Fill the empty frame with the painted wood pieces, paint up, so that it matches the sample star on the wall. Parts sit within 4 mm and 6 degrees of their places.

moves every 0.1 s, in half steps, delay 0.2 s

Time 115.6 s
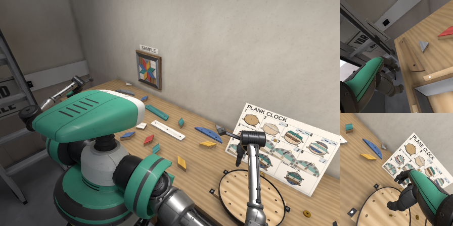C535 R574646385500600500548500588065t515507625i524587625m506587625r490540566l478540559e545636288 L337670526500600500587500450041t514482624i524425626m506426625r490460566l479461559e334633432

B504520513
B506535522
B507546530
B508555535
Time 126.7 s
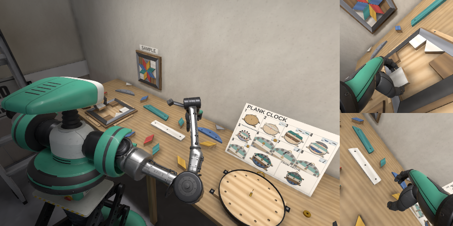C535 R527646439500600500529500596065t515507625i524587625m506587625r490540566l478540559e517636339 L374679531500600500434500425051t516487624i524421625m506421625r489457556l478458551e293637459

L495506497
L495510497
L498512499
L500514500500498500500
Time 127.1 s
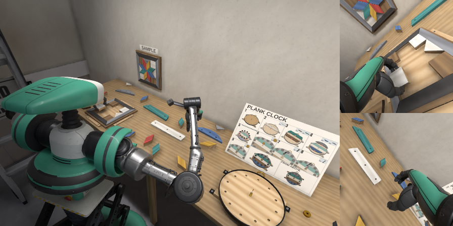C535 R527646439500600500529500596065t515507625i524587625m506587625r490540566l478540559e517636339 L373680531501600500434501425051t516487624i524421625m506421625r489457556l478458551e293637459

L500518500
L498520499t500488499
L497520501
L496514502
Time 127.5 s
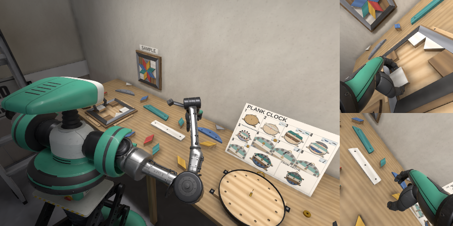C535 R527646439500600500529500596065t515507625i524587625m506587625r490540566l478540559e517636339 L373683531501600500435500424051t516487624i524421625m506421625r489457556l478458551e293638458

L498510503
hold
hold
hold
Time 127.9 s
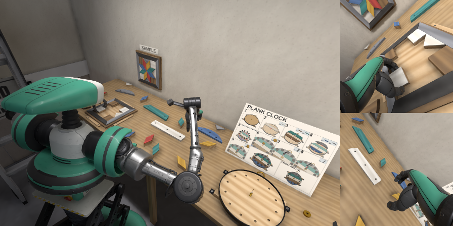C535 R527646439500600500529500596065t515507625i524587625m506587625r490540566l478540559e517636339 L373686531501600500435500424051t515487624i524421625m506421625r489457556l478458551e292638458

hold
L498500499t500490499i500504499m499505499
L498502499t500497500i500501500m500502500
L500502500t500501500i500499500m500499500
Lt500501500i500499500m500499500
Lt500502500i500498500m500498500
Lt500502500i500497500m500497500
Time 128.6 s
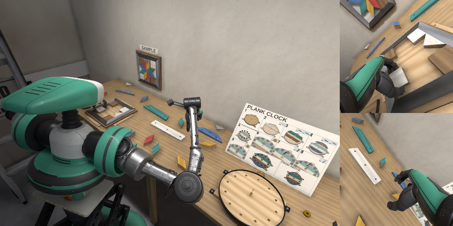C535 R527646439500600500529500596065t515507625i524587625m506587625r490540566l478540559e517636339 L373686531501600500435501424053t515488624i524420625m506420625r489457556l478458551e292638458

Lt500504500i500495500m500495500r500501501l500501501
L500496500496500502500t500503500r500501502l500501504
L503490502488500512500r500502506l500501503
L506484506477502521500r500501504l501501505
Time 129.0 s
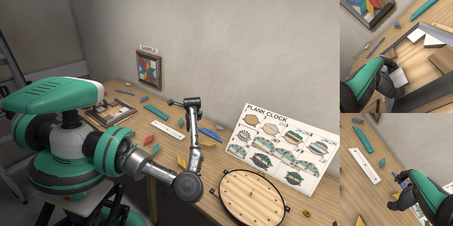C535 R527646439500600500529500596065t515507625i524587625m506587625r490540566l478540559e517636339 L373687531501600500435500424061t515492624i524416625m506416625r490458557l478459552e293639458

L507484504473502525500l501501504
L503488502475500522500t500499500r501502503l501501504
L494492491484500514500r501502503
L485496482r500501503e493490496
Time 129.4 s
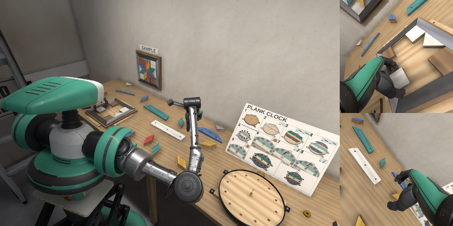C535 R527647439500600500529500596065t515507625i524587625m506587625r490540566l478540559e517636339 L373684531487598484436479426063t515493624i524414625m506415625r490459561l478461557e299638465

L479498477
L479500477r500499501
L484498483r500499501
L490500489r500499501
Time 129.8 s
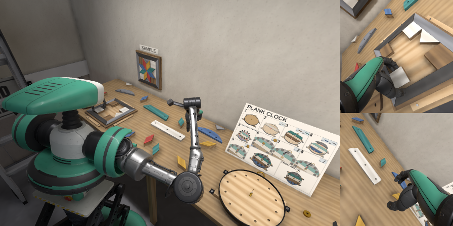C535 R527646439500600500529500596065t515507625i524587625m506587625r490540566l478540559e517636340 L370683528483596480437474427063t515492624i524414625m506414625r490461565l479461559e300637466

L497498498
L502496504i499501500
L504482505
L503472502
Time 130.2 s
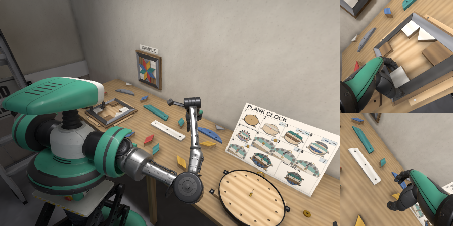C535 R527646439500600500529500596065t515507625i524587625m506587625r490540566l478540559e517636340 L368683526483596480437474427063t515492624i524413625m506414625r490460566l479461559e297636464

L502480501
L500492500
L500498500
hold
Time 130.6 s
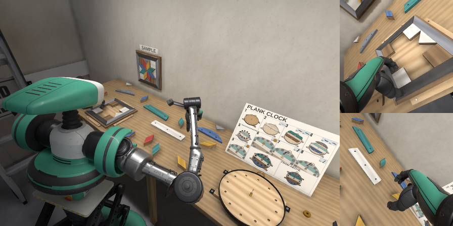C535 R527646439500600500529500596065t515507625i524587625m506587625r490540566l478540559e517636340 L369679527483596480437473427063t515492624i523414625m506414625r490460566l479461559e298636465

L498498503t500499500i500501500
L490494513503502499500t500494500i500503500m500503500r500500499
L481490528504502498500t500497500r500500501
L463482552507504493500t500498500m500501500r500500501
L448476574511508490500t500494500i500504500m500503500r500500499l500500499
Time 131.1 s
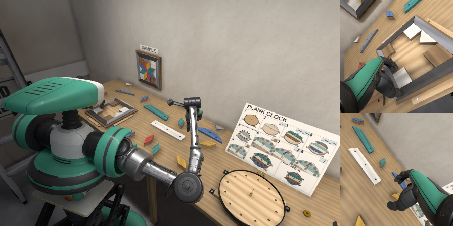C535 R527646439500600500529500596065t515507625i524587625m506587625r490540566l478540559e517636340 L368679528483597480436474427060t515490624i523416625m506415625r490460566l479461559e299636465

L433474590512510488500t500496500i500505500m500505500r499500500l500500501
L429482597512510488500t500496500i500505500m500505500l500500501
L427498600513510490500t500499500i500501500m500501500e522500518
L427512600515508488500t500494500i500502500m500502500r500500499l501500499e531502526
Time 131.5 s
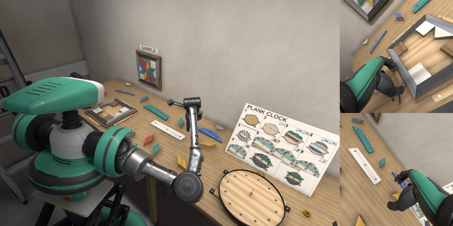C535 R527646439500600500529500596065t515507625i524587625m506587625r490540566l478540559e517636340 L358674542488598487432482429050t515484624i523420625m506419625r490460566l479461559e299636465

L431520594512508488500t500499500m500502500r501500500l501500500
L441526581511508490500t500497500i500503500m500503500r501500499
L457524558509506494500t500502500i501500500m500501500r500500501
L474514538508502495500
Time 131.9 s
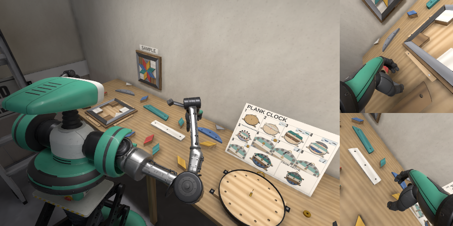C535 R527646439500600500529500596065t515507625i524587625m506587625r490540566l478540559e517636340 L343676563496600496426494433043t515481624i523423625m506422625r490460566l479461559e306636471

L490504517i500499500
L497500505
Lr500500499
hold
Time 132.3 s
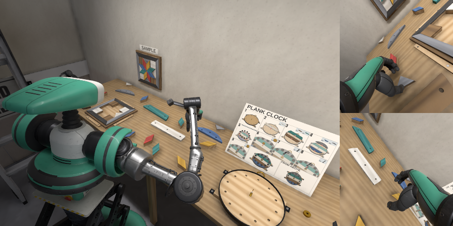C535 R527647439500600500529500596065t515507625i524587625m506587625r490540566l478540559e517636340 L337679572500600500424500435044t515482624i524423625m506424625r490460567l479461560e314638476

hold
L498504499
L497510498499500502500
L495518497
L495526497499500502500
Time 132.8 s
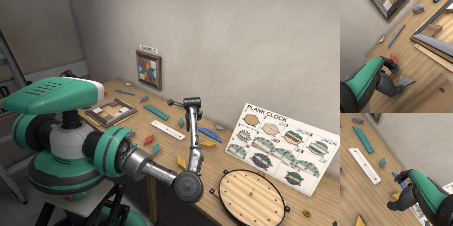C535 R527646439500600500529500596065t515507625i524587625m506587625r490540566l478540559e517636340 L337679572500600500424500435044t515483624i524423625m506424625r490460566l479461560e314638476

L495530497
L498528499t500497500i500503500m500503500
L499520497t500495500i500505500m500505500
L501512498i500505500m500505500
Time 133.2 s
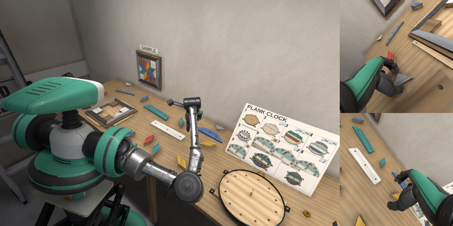C535 R527646439500600500529500596065t515507625i524587625m506587625r490540566l478540559e517636340 L336684571499600500424499435044t515483624i524423625m506424625r490460566l479461560e314640475

L500506500t500496500i500505500m500505500
Lt500496500i500505500m500505500
Lt500496500i500505500m500505500
Lt500501500i500502500m500502500
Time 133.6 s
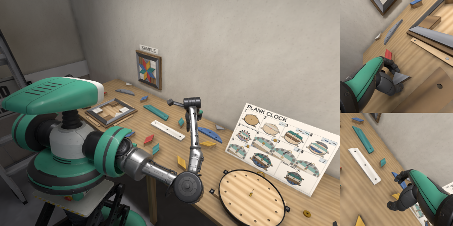C535 R527646439500600500529500596065t515507625i524587625m506587625r490540566l478540559e517636340 L336688571499600500424499435033t515478624i524429625m506429625r490460566l479461560e313641475

Lt500496499m500502499l500500499
Lt500491498i499503499m500503498r500499498l500500498
Lt501487497i499504499m500504498r500500497l501500497
Lr500500497
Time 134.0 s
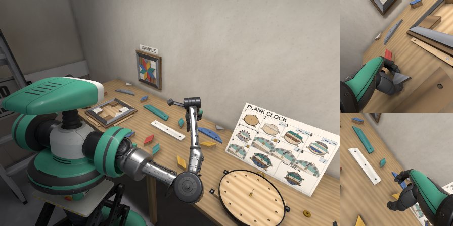C535 R527646439500600500529500596065t515507625i524587625m506587625r490540566l478540559e517636340 L336688571499600500424499435030t515477624i524432626m506432625r490460566l479461559e313641475

Li500506499m500506499r500500497l501500497
Lr500500497
L500498500m500506498r500500497l500500498
L500490500r500500497l500500498
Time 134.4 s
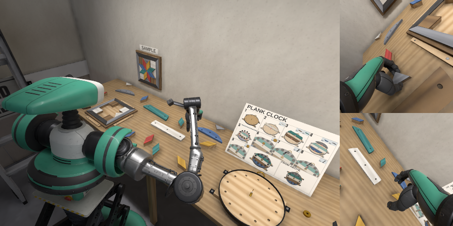C535 R527646439500600500529500596065t515507625i524587625m506587625r490540566l478540559e517636340 L336688571499600500424499435028t515475624i524432625m506432625r490460562l479461556e313641475

L501480498
L501464498r500499498l500499498
L504450493
L516444482500498500500
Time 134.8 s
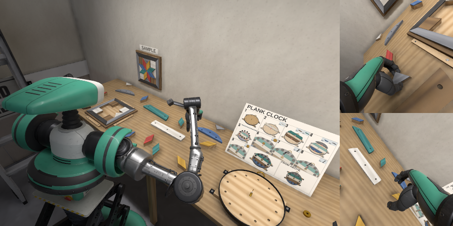C535 R527646439500600500529500596065t515507625i524587625m506587625r490540566l478540559e517636340 L336685571499600500424499435027t515475624i524433626m506433625r490460559l479461553e313640475

L530450462500496500500r500499499l500499499e453482473
L551460440500494500500
L567472421498494499500
L579480410499494497500i498505498r499499499l500499499
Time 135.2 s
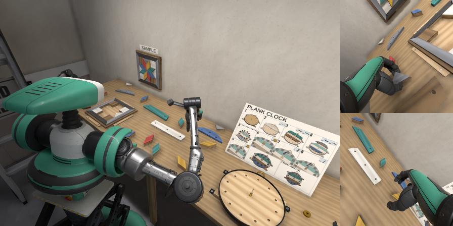C535 R527647439500600500529500596065t515507625i524587625m506587625r490540566l478540559e517636340 L340675566499600500425499433027t515475624i524433626m506433625r490459557l478459552e308637472

L584488406499494497500
L586498402498492499500
L586508405498492499500
L586520405498494499500
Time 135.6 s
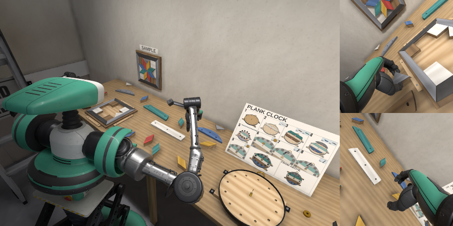C535 R527646439500600500529500596065t515507625i524587625m506587625r490540566l478540559e517636340 L357671548499600501429500430027t516475624i524432625m506433625r490458556l478458551e297636463

L583526408498494499500
L576528415498494499500e496498495
L567526426498494499500
L551518444
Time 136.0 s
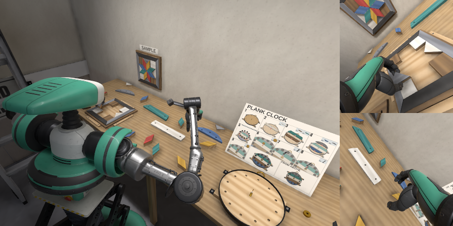C535 R527646439500600500529500596065t515507625i524587625m506587625r490540566l478540559e517636340 L375675528499600501433500426027t516475624i523432625m506433625r490458556l478458551e293637459

L532514463498498499500
L515506483
hold
L500498500500500500500
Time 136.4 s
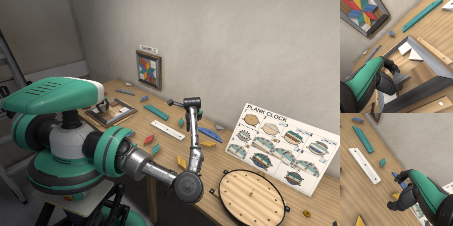C535 R527647439500600500529500596065t515507625i524587625m506587625r490540566l478540559e517636340 L384679518500600500435500424027t516475624i523432625m506433625r490458556l478458551e294637460

L500498500
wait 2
L497506498
L495512497502502501500
L496518500
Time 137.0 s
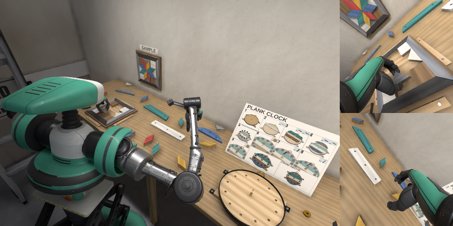C535 R527646439500600500529500596065t515507625i524587625m506587625r490540566l478540559e517636340 L384679518500600500435500424027t516475624i523432625m506433625r490458556l478458551e294637460

L497520501
L500520500
L500518500
L500514500
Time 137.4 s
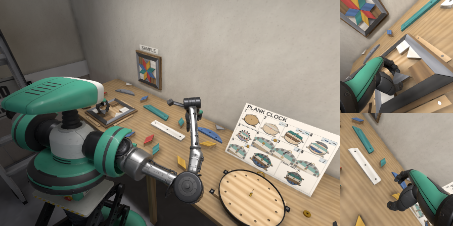C535 R527646439500600500529500596065t515507625i524587625m506587625r490540566l478540559e517636339 L383682518499600501434500425027t516475624i523432625m506433625r490458556l478458551e293638459

L500508500
L500504500
hold
hold
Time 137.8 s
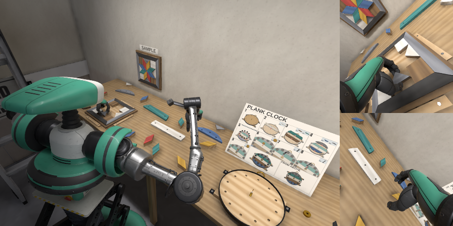C535 R527646439500600500529500596065t515507625i524587625m506587625r490540566l478540559e517636340 L384686518499600501434500425027t516475624i523432625m506433625r490458556l478458551e293639459

hold
Lt500495499i500503499m500503499
L500502500t499500500i500501500m500501500
Lt500501500i500499500m500499500
Lt500501500i500498500m500498500
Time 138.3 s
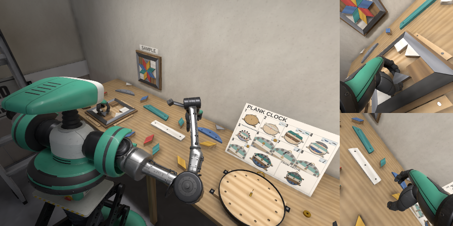C535 R527646439500600500529500596065t515507625i524587625m506587625r490540566l478540559e517636340 L384686518499600501434500425028t515476624i524432625m506433625r490458556l478458551e293639459

Lt500502500i500497500m500497500
Lt500502500i500497500m500497500
Lt500503500i500497500m500497500
L500498500495500504500t500502500m500497500r500500503l500502504
